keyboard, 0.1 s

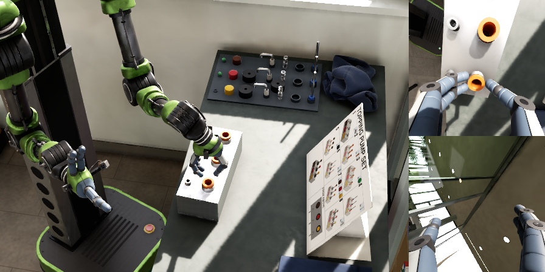R -294 1043 889, 43 -69 -57, -42 -72 56, 126, tips 0 -75 146, 12 74 147, -12 74 147. L -27 1392 1212, 0 100 0, 99 0 -16, 29, tips 0 23 146, 12 -23 146, -12 -23 146. Base. Camera 1551, -2 71 70, 100 3 0

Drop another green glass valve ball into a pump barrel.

L> d1 w23 q2
